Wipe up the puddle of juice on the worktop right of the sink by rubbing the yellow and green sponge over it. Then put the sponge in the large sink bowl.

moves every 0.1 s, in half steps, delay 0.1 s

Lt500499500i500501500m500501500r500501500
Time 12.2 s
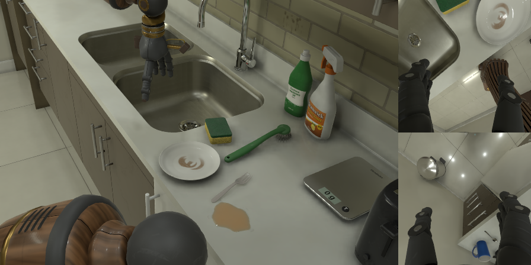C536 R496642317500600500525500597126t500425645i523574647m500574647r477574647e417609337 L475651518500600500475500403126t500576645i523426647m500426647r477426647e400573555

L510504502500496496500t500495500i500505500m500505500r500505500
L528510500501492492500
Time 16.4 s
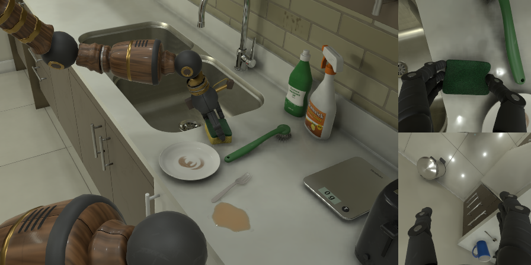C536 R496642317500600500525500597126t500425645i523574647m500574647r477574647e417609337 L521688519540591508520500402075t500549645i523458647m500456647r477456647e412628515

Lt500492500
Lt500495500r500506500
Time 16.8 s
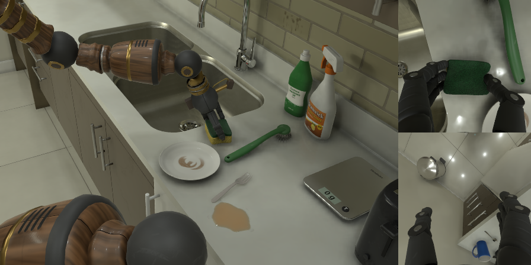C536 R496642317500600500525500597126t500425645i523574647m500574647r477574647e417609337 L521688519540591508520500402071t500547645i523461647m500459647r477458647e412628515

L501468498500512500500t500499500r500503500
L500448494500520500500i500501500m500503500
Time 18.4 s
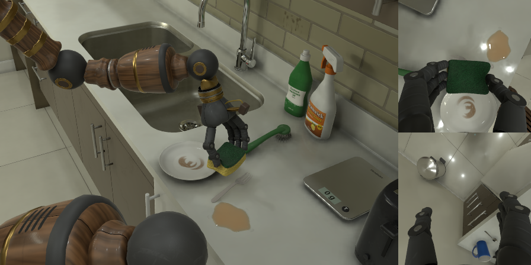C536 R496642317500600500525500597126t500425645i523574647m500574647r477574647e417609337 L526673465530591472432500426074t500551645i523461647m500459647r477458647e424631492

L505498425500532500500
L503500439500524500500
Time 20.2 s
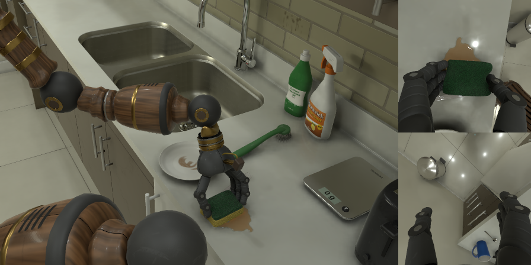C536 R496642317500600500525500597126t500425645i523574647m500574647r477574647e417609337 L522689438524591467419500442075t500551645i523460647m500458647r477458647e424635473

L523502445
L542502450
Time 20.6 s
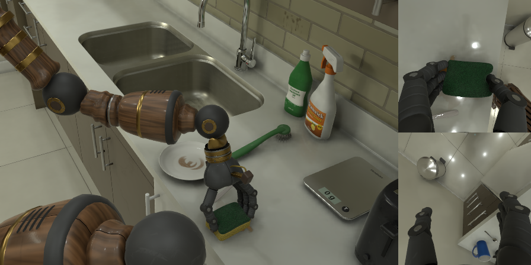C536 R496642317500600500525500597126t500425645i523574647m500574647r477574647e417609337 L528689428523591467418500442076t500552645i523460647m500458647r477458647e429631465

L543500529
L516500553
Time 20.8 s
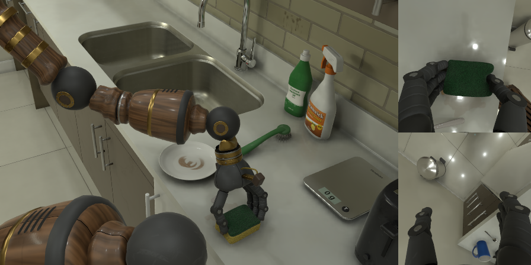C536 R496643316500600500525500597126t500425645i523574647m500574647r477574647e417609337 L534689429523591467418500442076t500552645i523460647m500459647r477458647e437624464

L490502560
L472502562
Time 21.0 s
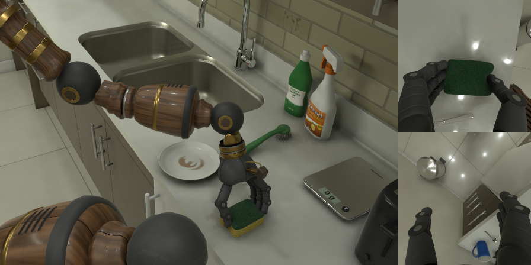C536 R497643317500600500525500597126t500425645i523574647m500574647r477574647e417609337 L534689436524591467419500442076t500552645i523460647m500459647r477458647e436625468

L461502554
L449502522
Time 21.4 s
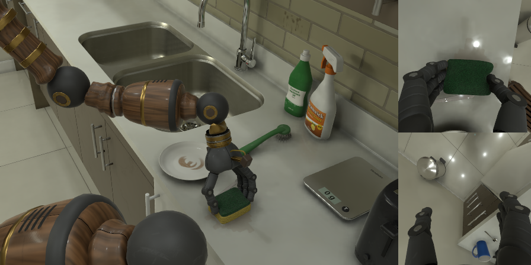C536 R496642317500600500525500597126t500425645i523574647m500574647r477574647e417609337 L524689441524591467419500442076t500552645i523460647m500458647r477458647e426633474

L478502449
L506502445
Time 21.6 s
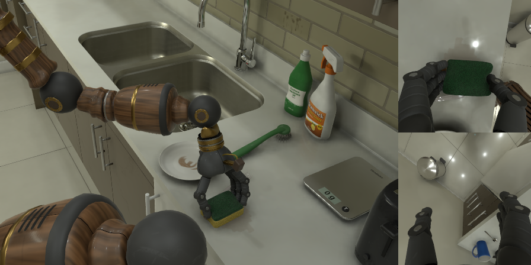C536 R496642317500600500525500597126t500425645i523574647m500574647r477574647e417609337 L522689436524591467419500442076t500552645i523460647m500458647r477458647e424635470

L529502445
L547500455
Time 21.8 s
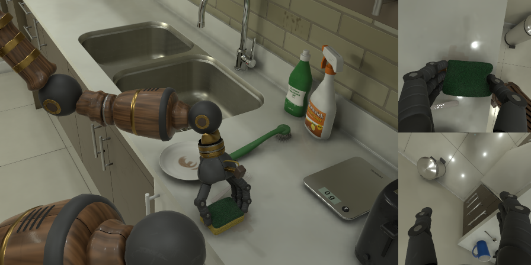C536 R496642317500600500525500597126t500425645i523574647m500574647r477574647e417609337 L525689430524591467419500442076t500552645i523460647m500458647r477458647e427632466

L554500475
L546500509
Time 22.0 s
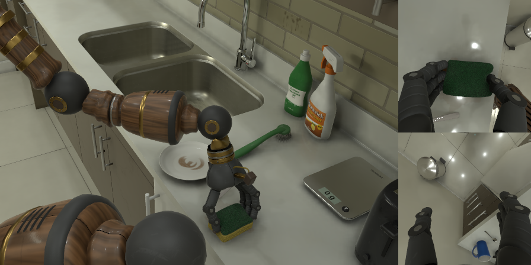C536 R496642317500600500525500597126t500425645i523574647m500574647r477574647e417609337 L529689427523591467418500442076t500552645i523460647m500458647r477458647e430630464

L532502540
L505502560
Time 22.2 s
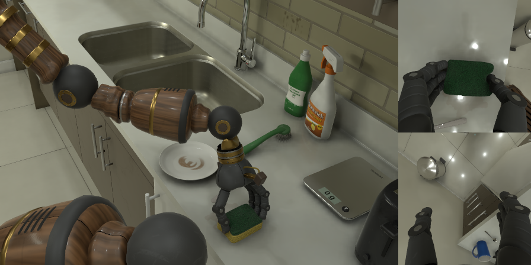C536 R496643316500600500525500597126t500425645i523574647m500574647r477574647e417609337 L535689430523591467419500442076t500552645i523460647m500459647r477458647e437623464

L481500563
L462502556
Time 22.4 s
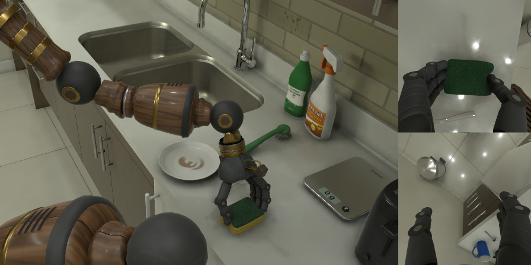C536 R496643317500600500525500597126t500425645i523574647m500574647r477574647e417609337 L533689437524591467419500442076t500552645i523460647m500458647r477458647e435626469

L456502543
L458502516
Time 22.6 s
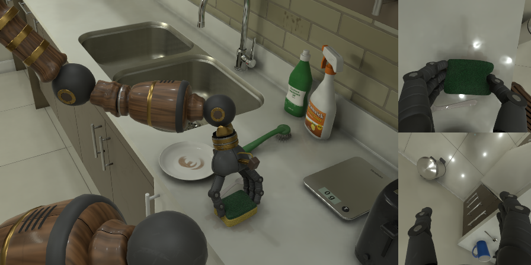C536 R496642317500600500525500597126t500425645i523574647m500574647r477574647e417609337 L529688442524591467419500442076t500552645i523460647m500458647r477458647e430630473

L464502493
L477504487
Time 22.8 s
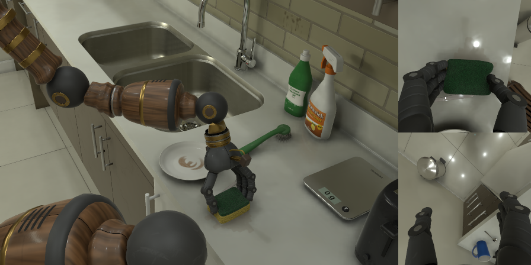C536 R496642317500600500525500597126t500425645i523574647m500574647r477574647e417609337 L525689442524591467419500442076t500552645i523460647m500458647r477458647e426633474

L489502494
hold
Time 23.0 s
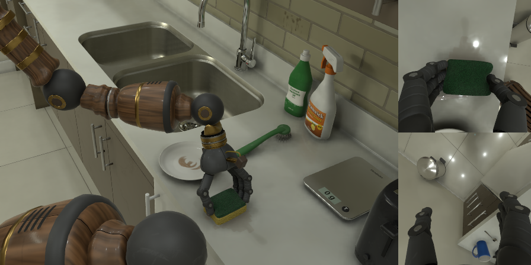C536 R496642317500600500525500597126t500425645i523574647m500574647r477574647e417609337 L524689441524591467419500442076t500552645i523460647m500458647r477458647e426633474

hold
L494480504500494500500
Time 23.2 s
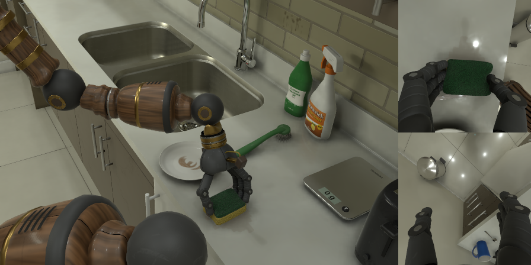C536 R496642317500600500525500597126t500425645i523574647m500574647r477574647e417609337 L524689441524591467419500442076t500552645i523460647m500458647r477458647e426633474

L492456510500486500500
L491438524500480500500
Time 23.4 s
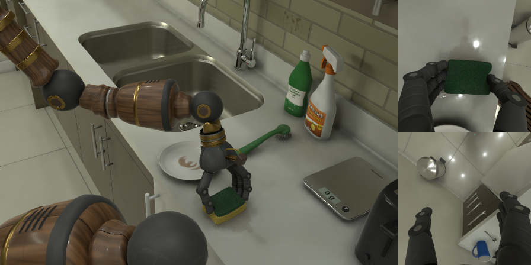C536 R497643317500600500525500597126t500425645i523574647m500574647r477574647e417609337 L524686442525591468421500439076t500552645i523460647m500458647r477458647e425634474

L486432542499476502500
L481448568499472502500
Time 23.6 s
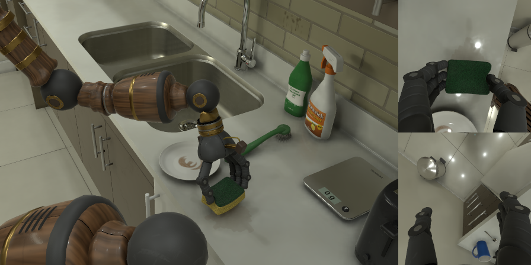C536 R496643317500600500525500597126t500425645i523574647m500574647r477574647e417609337 L522677446528591471428500431076t500552645i523460647m500459647r477458647e422635479

L478468588500470500500
L476486600500472500500
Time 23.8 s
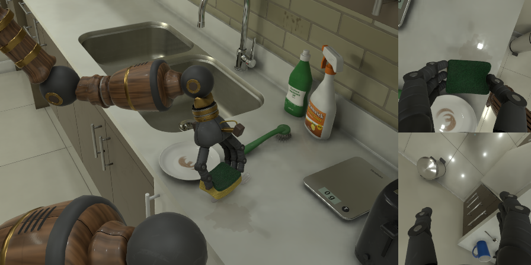C536 R496643317500600500525500597126t500425645i523574647m500574647r477574647e417609337 L520673456531591474436500423075t500552645i523460647m500459647r477458647e419636487

L475496602500472500500
L475500602500472500500
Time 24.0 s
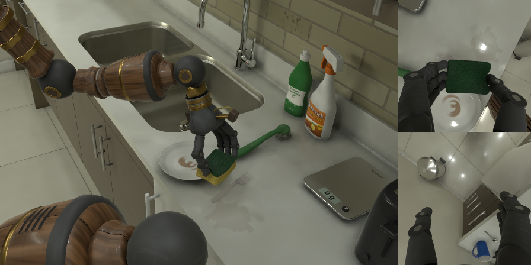C536 R496642317500600500525500597126t500425645i523574647m500574647r477574647e417609337 L518673464533591477442500418075t500552645i523460647m500459647r477458647e417636491

L475498602500474500500
L474498603500474500500
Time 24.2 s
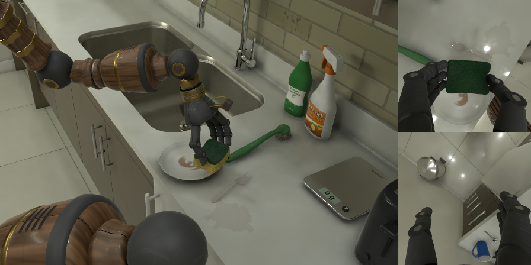C536 R496642317500600500525500597126t500425645i523574647m500574647r477574647e417609337 L514673478536591481453500412075t500552645i523460647m500459647r477458647e410634507

L474500603500472500500
L477500602500472500500
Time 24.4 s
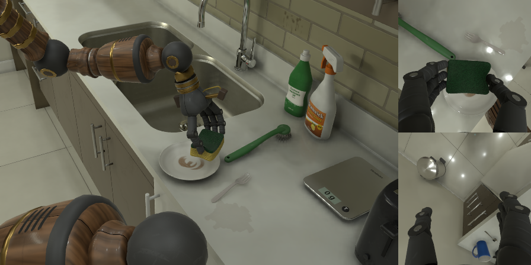C536 R496642317500600500525500597126t500425645i523574647m500574647r477574647e417609337 L512673487537591484460500408075t500552645i523460647m500459647r477458647e408632512

L477500602500474500500
L475498602500474500500
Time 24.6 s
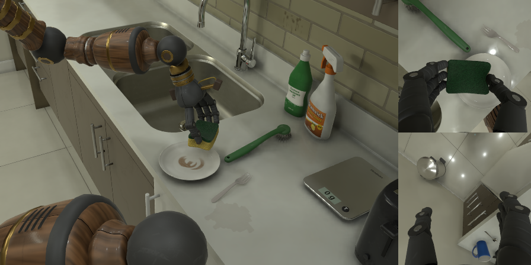C536 R496642317500600500525500597126t500425645i523574647m500574647r477574647e417609337 L509673498539591488470500404075t500552645i523460647m500459647r477458647e404628521

L475498602500472500500
L474500603500472500500
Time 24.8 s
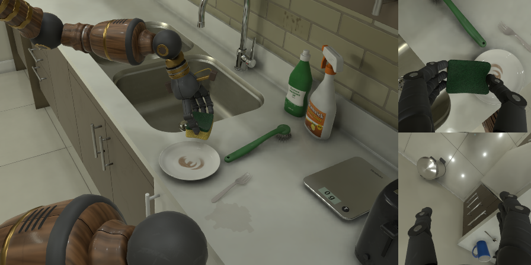C536 R496642317500600500525500597126t500425645i523574647m500574647r477574647e417609337 L506673512540591493483500401075t500552645i523460647m500459647r477458647e399618535

L474500603500472500500
L475500602500472500500
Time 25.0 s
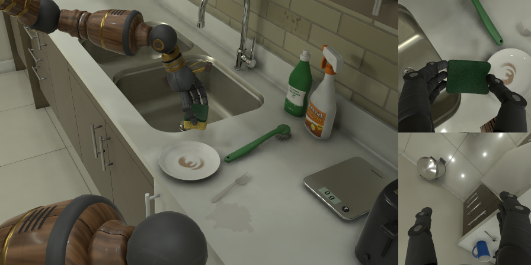C536 R496642317500600500525500597126t500425645i523574647m500574647r477574647e417609337 L503673524541591497494500400075t500552645i523460647m500459647r477458647e396609542

L475500602500472500500
L477508600502472501500
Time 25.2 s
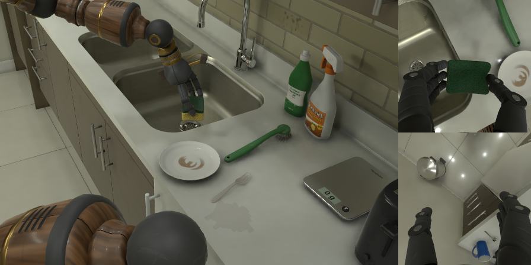C536 R496642317500600500525500597126t500425645i523574647m500574647r477574647e417609337 L501673532541591500502500400075t500552645i523460647m500459647r477458647e395605545

L477520596502470501500
L481546580500466500500
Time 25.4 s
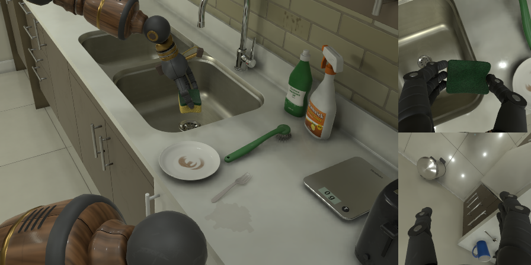C536 R496642317500600500525500597126t500425645i523574647m500574647r477574647e417609337 L497675545540591506516500401075t500552645i523460647m500459647r477458647e393595551

L486572561500464500500
L492592533500466500500
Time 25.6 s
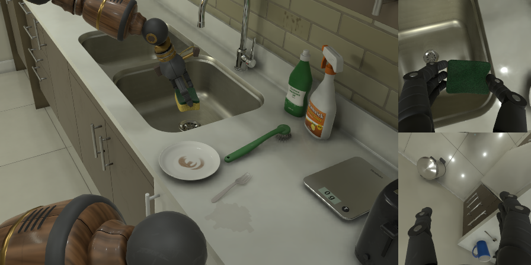C536 R496642317500600500525500597126t500425645i523574647m500574647r477574647e417609337 L496680551539591510526500403075t500552645i523460647m500459647r477458647e392597550

L498602512503470499500
L500606500503472499500
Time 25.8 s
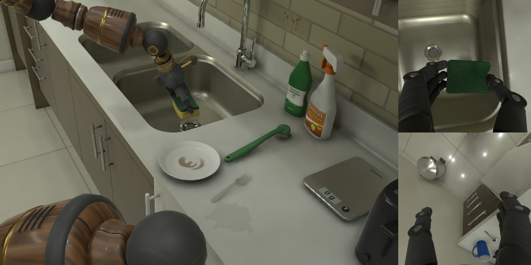C536 R496642317500600500525500597126t500425645i523574647m500574647r477574647e417609337 L495691555538592515537499407075t500552645i523460647m500459647r477458647e392607545

L500608494502474501500
L500608494500484500500
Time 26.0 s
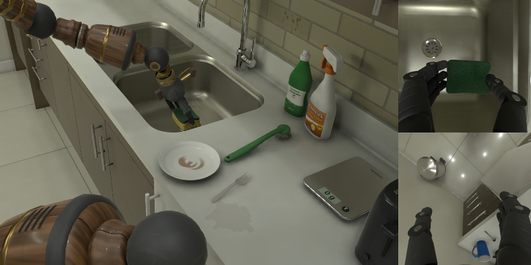C536 R496642317500600500525500597126t500425645i523574647m500574647r477574647e417609337 L495702555536591519547500412075t500552645i523460647m500459647r477458647e394617537

L500606494
L501596496
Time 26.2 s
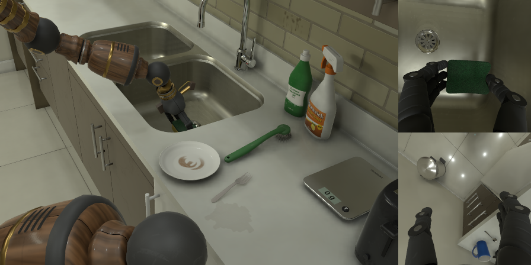C536 R496642317500600500525500597126t500425645i523574647m500574647r477574647e417609337 L495714555535591520551500414075t500552645i523460647m500459647r477458647e397624529

L501582496
L500562496
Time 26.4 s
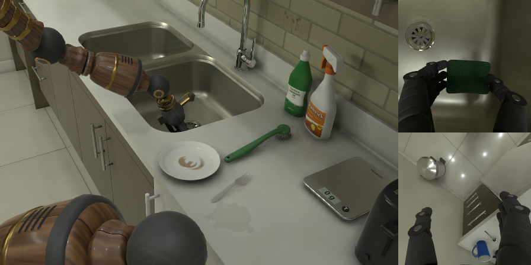C536 R496642317500600500525500597126t500425645i523574647m500574647r477574647e417609337 L495724555535591520551499414075t500552645i523460647m500459647r477458647e402628522

L500544496
L501532498
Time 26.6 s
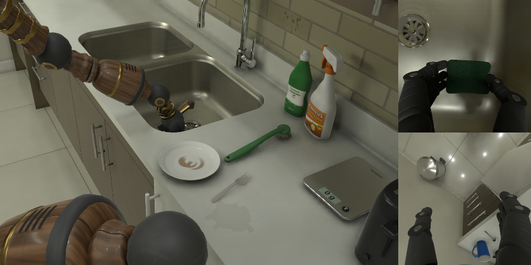C536 R497642317500600500525500597126t500425645i523574647m500574647r477574647e417609337 L495731555535591520551500414075t500552645i523460647m500459647r477458647e407629517

L501526498
L500516500
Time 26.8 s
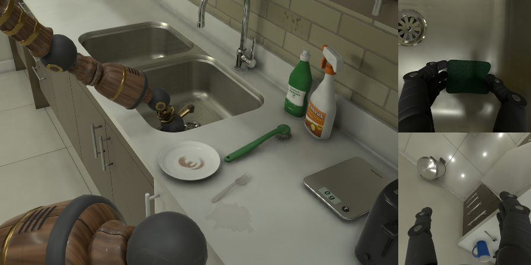C536 R496642317500600500525500597126t500425645i523574647m500574647r477574647e417609337 L495734554535591520551500414075t500552645i523460647m500459647r477458647e414629512

hold
hold
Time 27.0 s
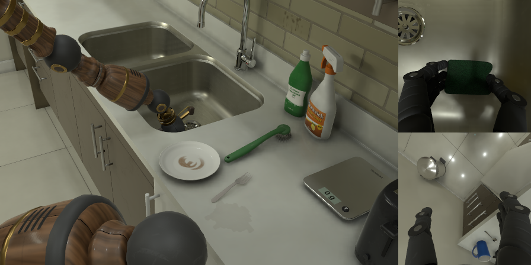C536 R496642317500600500525500597126t500425645i523574647m500574647r477574647e417609337 L495735554535591520551500414075t500552645i523460647m500459647r477458647e415628512

hold
Lt500497500i500499500m500501500r500501500
